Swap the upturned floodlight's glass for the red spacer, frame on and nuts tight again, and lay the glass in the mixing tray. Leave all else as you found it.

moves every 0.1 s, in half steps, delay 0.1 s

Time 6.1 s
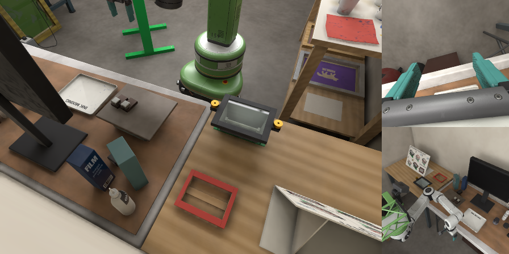C555 R417631500500600500586500450094e479582446

hold
B501501502
B502502509
B505504518
B507506526
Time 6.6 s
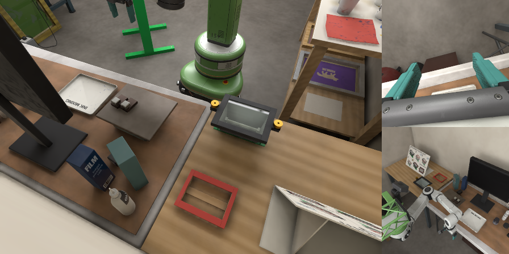C555 R419631497500600500587500451094e481582445

B510508534
B512510542
B513512550
B515514557
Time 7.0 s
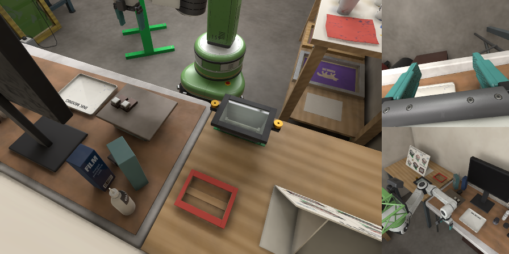C555 R433631478500600500592500461094e498582435

B517515563
R500500500 B518516568
B519518572
B520519576
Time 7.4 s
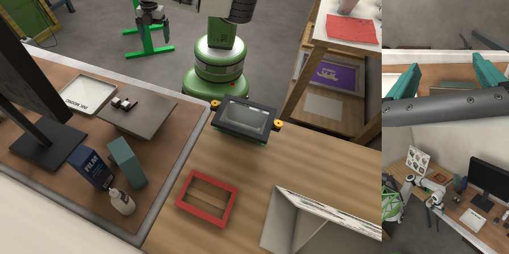C555 R463631450500600500598500480094e534582421

B521520579
B521520581
B521520582
B521520581
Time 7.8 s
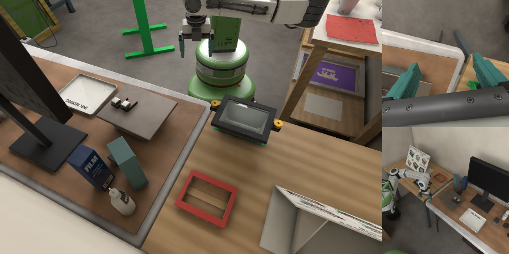C555 R507631424500600500600500504094e582582413

B521520580
B521519578
B520518575
B518517571
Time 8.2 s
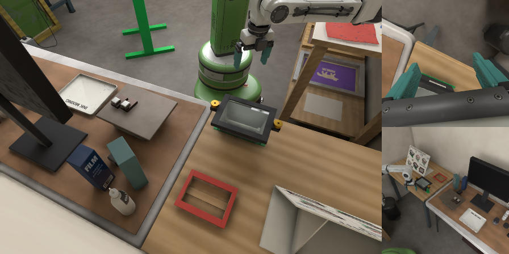C555 R555631410500600500596500528094e631582417

B517516566
B516515560
B515513553
B513511546
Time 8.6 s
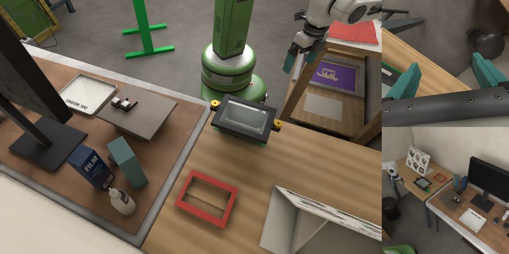C555 R596631407500600500589500546094e671582430

B510509539
B508507531
B506505523
B504503514
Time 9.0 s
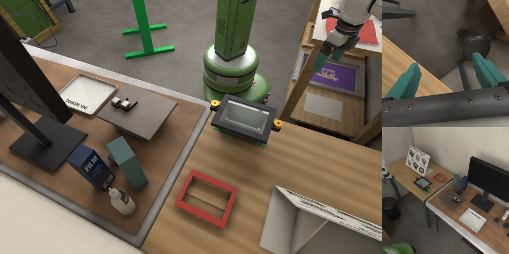C555 R619631409500600500583500556094e693582441

hold
hold
hold
hold
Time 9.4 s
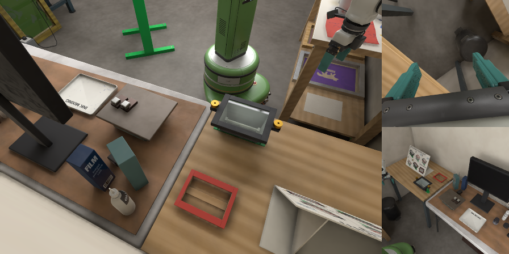C555 R622631410500600500582500557094e697582443

R464498489500542500460
R429496478500584500460
R412496472500602500460e430504423
R414496473500604500500e426502428
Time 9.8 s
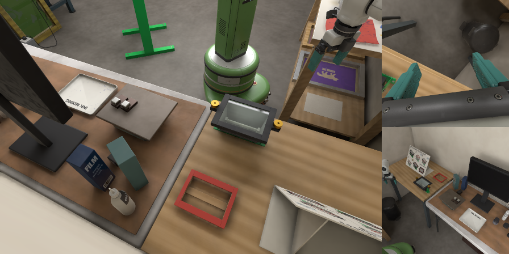C555 R613631407500600500598500521091e691583436

R412496472500604500460e424502434
R412496472499602502500e421506439
R414496473499602502500e422502448
R414496475497604501500e423502453
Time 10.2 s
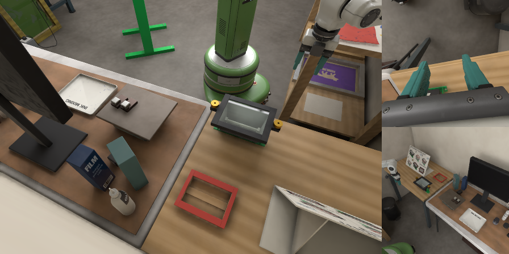C555 R594630401500600501586500449055e675583422

R414496475498604499500e420506456
R414494473500604500500e414496460
R414498473500604500500
R414494473499604502500
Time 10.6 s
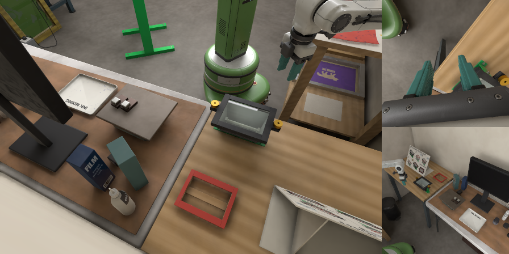C555 R576629395500600501527501404046e658584413

R414496473499604502500e417502476
R414496473499602502500e412492481
R414496473497602501500e411492484
R414496473497604501500e411496489
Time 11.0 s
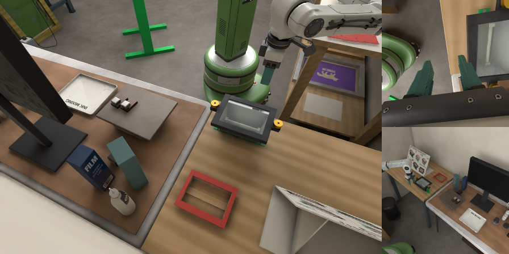C555 R558628389500600501454501411046e639583407

R414496473497604501500e412498493
R414498473500604500500e410498499
R414496473500604500500e406492504
R414496473497604501500e407492508
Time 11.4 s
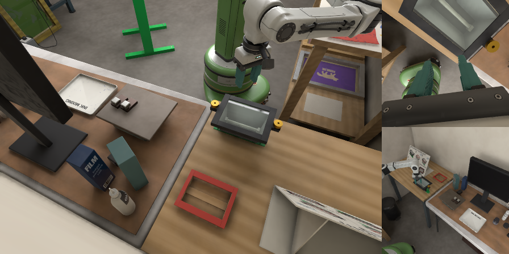C555 R539628384500600501405501468046e620582406

R414496473497604501500e401490515
R414496473499604502500e401492521
R416494474499600502500
R422496475499594502500
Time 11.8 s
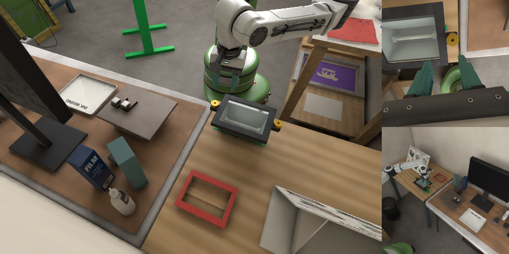C555 R521627378500600501409500541046e599581409

R448500484498564499500
R480498491
R499498496497504501500
R501500498499500502500
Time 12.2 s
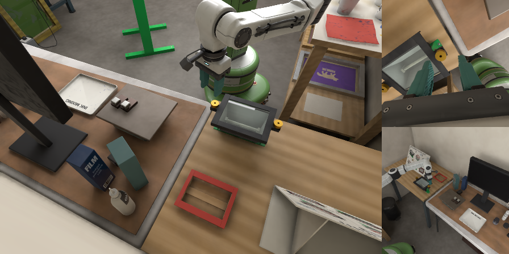C555 R512627375500600500430500572046e584580415

hold
hold
R508530500500502500500
R517560499
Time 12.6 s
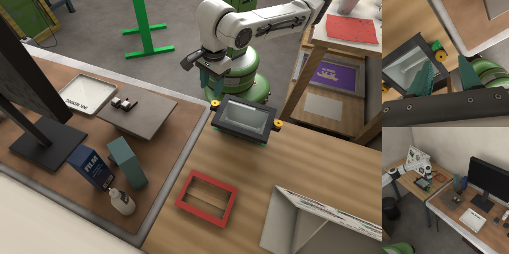C555 R512627375500600500430500572046e584580414

R521572498500502500500
R517562499
R511550499500502500500e514520494
R503538499
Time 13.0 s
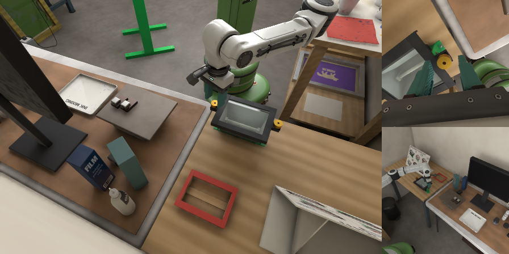C555 R516641375500600500432500573046e590588411

R500520500
hold
hold
hold
hold
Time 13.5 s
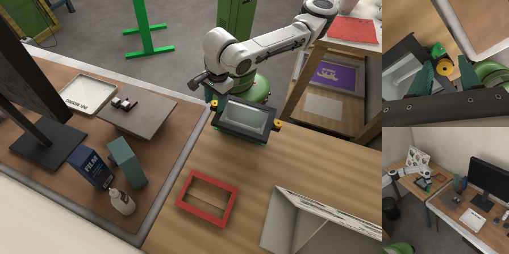C555 R516645375500600500432500573046e590590411

hold
R500498500
R500498500500500500460
R500498500500500500460
R502498501500500500460
hold
R500500500500500500460
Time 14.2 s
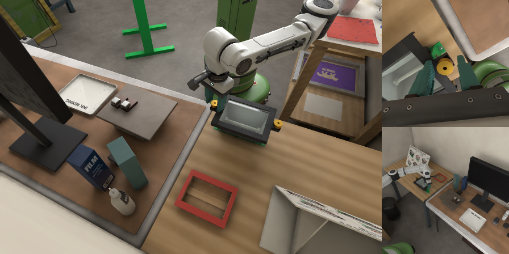C555 R517645375500600500432500573038e591590411

R500500500500500500466
hold
R500500500
R500500500500492500500
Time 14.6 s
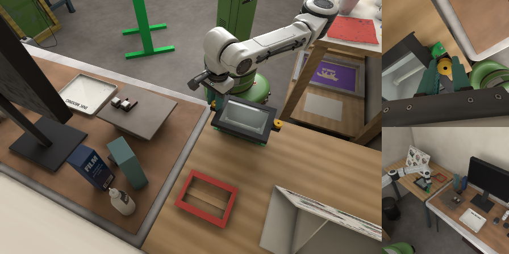C555 R517645375500600500432500573025e591590411

R500500500500454500500
R500500500498410499500
R500500500498390499500
R500500500500386500500e498498499
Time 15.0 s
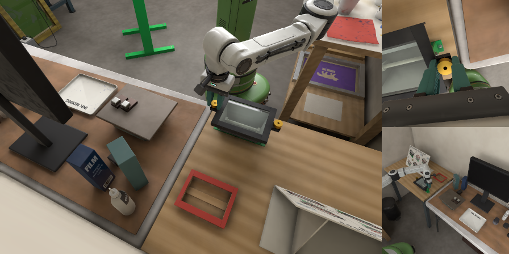C555 R517645375500600500408500538025e591590411

R500500500500386500500
R500500500500384500500
R500500500500384500500e498500499
R500500500500386500500
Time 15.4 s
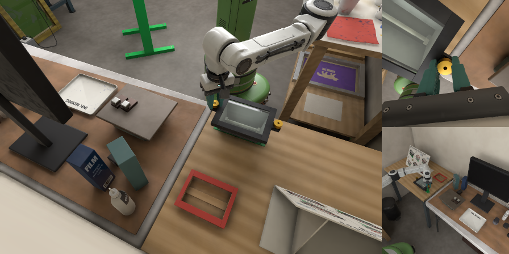C555 R516645375500600500410500457025e590590411

R500500500500386500500
R502500501500386500500e501500498
R502500501500384500500
R502500501500384500500
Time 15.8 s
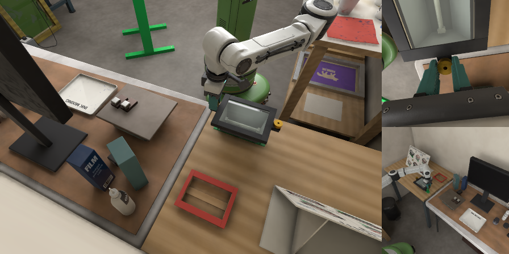C555 R516645375500600500471500404025e590590411

R502500501500386500500e501500498
R502500501500386500500
R502500501500386500500
R501500503500384500500e501498498
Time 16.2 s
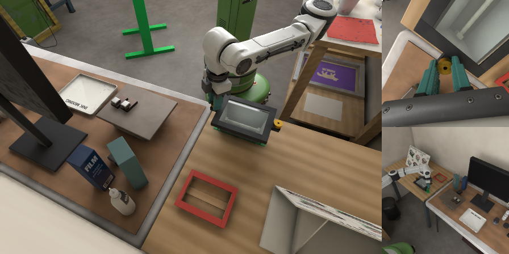C555 R516645375500600500551500414025e590590411

R501500503500384500500
R501500503498386499500
R501500503500386500500
R501500503500386500500e503500499
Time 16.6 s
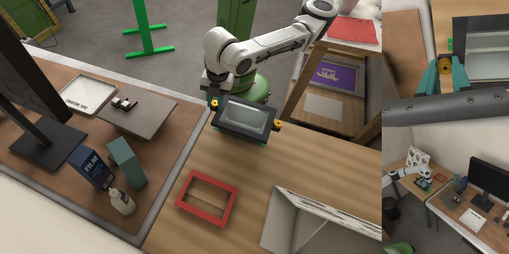C555 R516645375500600500598500481025e590591411

R501500503500386500500
R501500503500386500500
R499500502500384500500
R499500502500384500500e500500500
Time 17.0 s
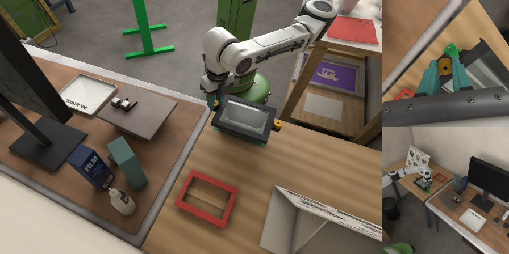C555 R517645375500600500580500560025e590591411

R499500502500386500500
R499500502500386500510
R499500502500386500509e503498499
R499500502500392500500
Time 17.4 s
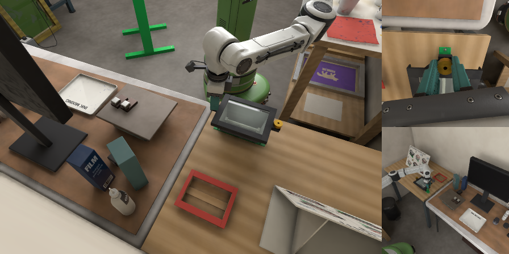C555 R517644375500600500510500600025e590592411

R499500502498432499500
R500498500498474499500
hold
hold
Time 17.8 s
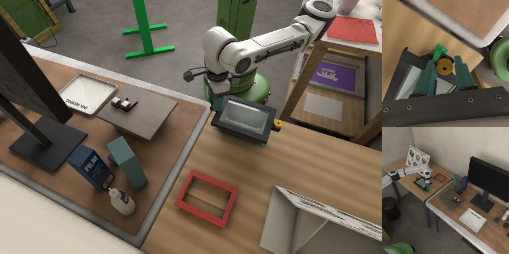C555 R516645375501600500469501595034e590591411

hold
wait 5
R502498501502546501500
R502498501502592501500
R501500498500612500500e503496499
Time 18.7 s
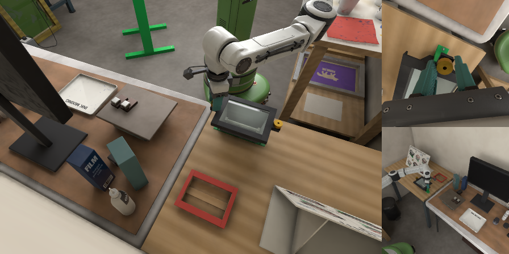C555 R517644375500600500491500600034e590591411

R500500500500614500500
R500500500500614500500
R500500500500614500500
R500498500500616500500e501494498
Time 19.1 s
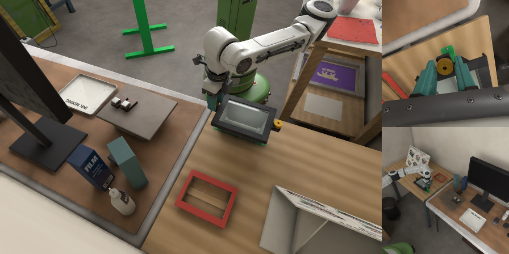C555 R517644375500600500567500574034e590591411

R500498500501616498500
R500500500501614498500
R499500502500614500500
R500500500500614500500e503498499
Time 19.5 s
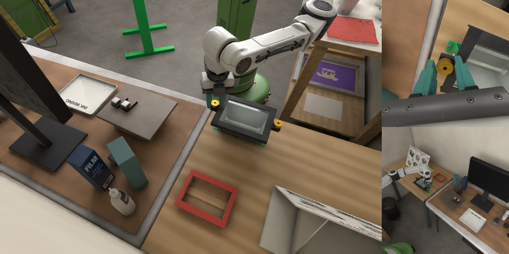C555 R517645375501600500600499500034e590591411

R500498500500614500500
R500498500500614500500
R500500500501616498500e498498499
R500500500501616498500
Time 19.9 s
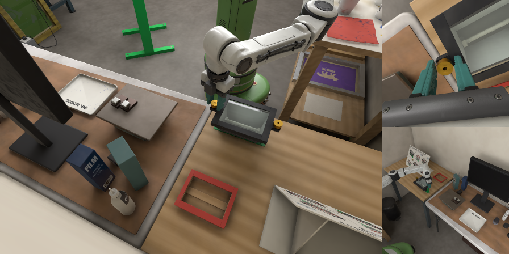C555 R517644375500600500567500426034e591591411

R499498502500614500500
R500500500500614500500e501496498
R500500500500614500500
R500498500500614500500
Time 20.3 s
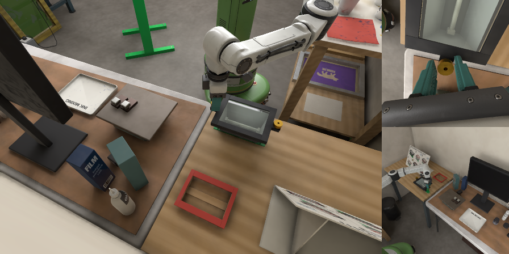C555 R517644375500600500490500401034e591590411

R502500501501614498500
R500500500501616498500e498496499
R499500502500616500500
R500498500500614500500
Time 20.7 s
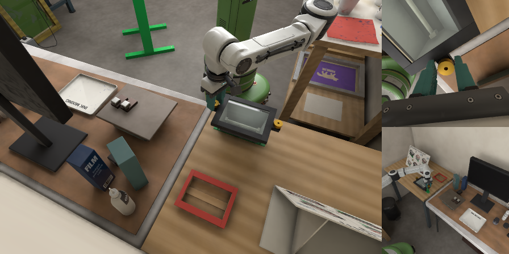C555 R517644375501600500419500441034e590590411

R500500500500614500500
R500498500500614500500
R500500500500614500466e501494498
R500500500500614500500
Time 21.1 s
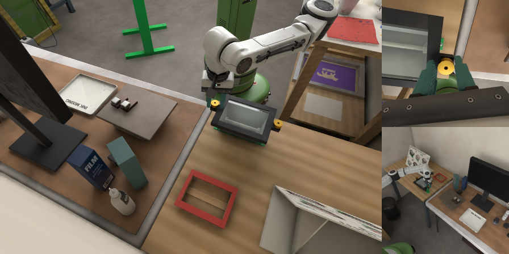C555 R517644375500600500402500520034e591591411

R500498500500600500500
R500498500500522500500
R500498500500438500500e496496499
R500498500500394500500
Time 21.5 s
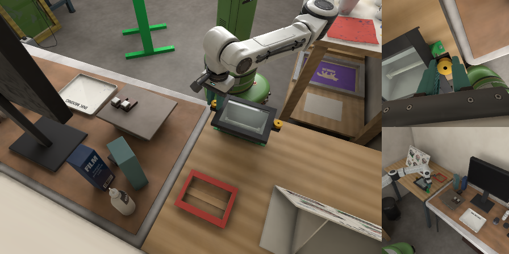C555 R517644375500600500417500556025e591590411

R500500500500386500500
R502500501500384500500
R502498501500384500500e501496498
R502500501500386500500
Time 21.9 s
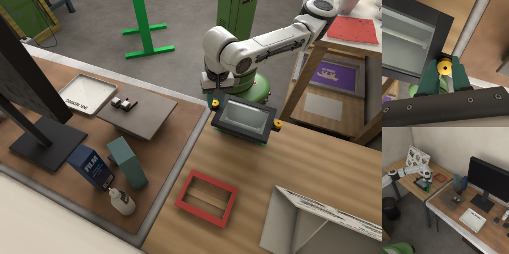C555 R516644375500600500403500477025e590591411

R502500501500386500500
R502500501500386500500e501500498
R502500501500384500500
R502500501500384500500
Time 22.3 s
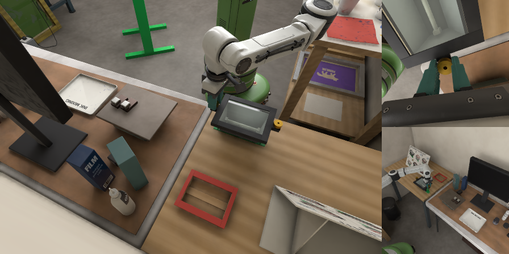C555 R516644375500600500451500413025e590590411

R502498501500386500500e503500497
R502500501500386500500
R504500501498384499500
R504500501498384499500e503498497
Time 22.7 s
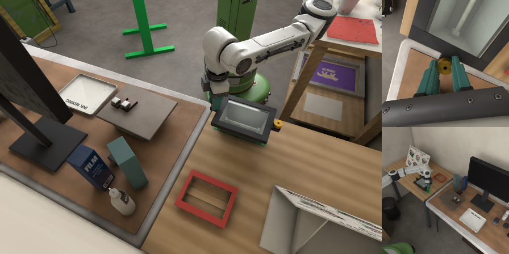C555 R516644375500600500533500405025e590590411

R504500501500386500500
R504500501500386500500
R502498501500386500500
R501500503500386500500e501496498
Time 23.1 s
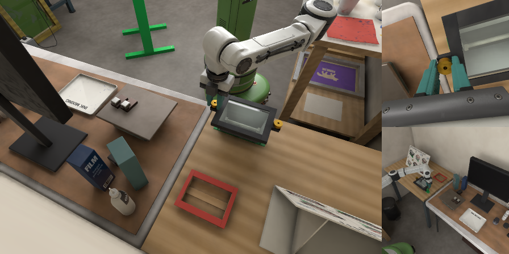C555 R516644375500600500592500461025e590591411

R501500503500384500500
R501500503500384500500
R501500503500386500500
R501498503500386500500e503500499
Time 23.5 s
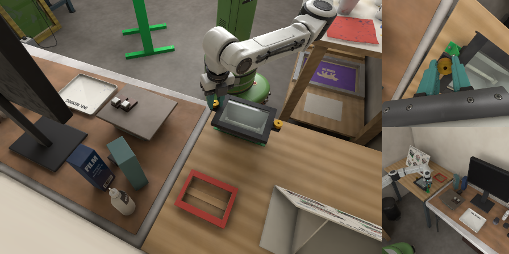C555 R517644375500600500591500542025e590591411

R501498503500386500500
R501500503500386500500
R501500503498384499510e503500499
R499500502498384499509
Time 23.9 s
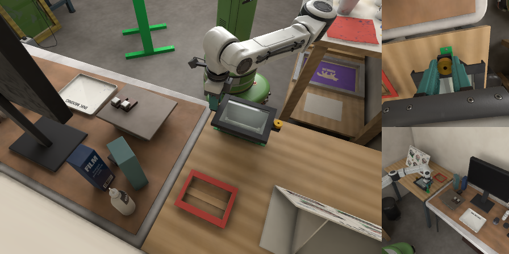C555 R517644375500600500530500595025e590591411

R500500500500394500500
R500500500500432500500
hold
hold
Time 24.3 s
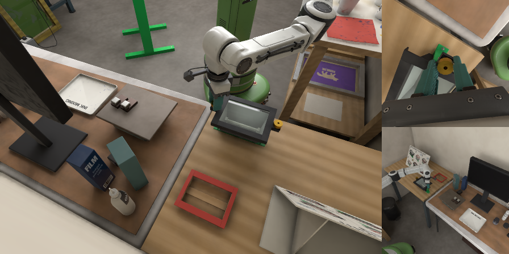C555 R517644375500600500469500595034e590592411

R499498502500500500500
hold
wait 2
R500500500500546500500e503494499
R500500500500592500500
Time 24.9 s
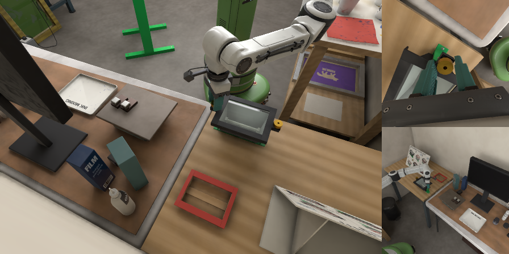C555 R517644375500600500472500596034e590592411

R500500500500614500500
R500498500500614500500
R502498501500614500500e501496498
R502500501500614500500
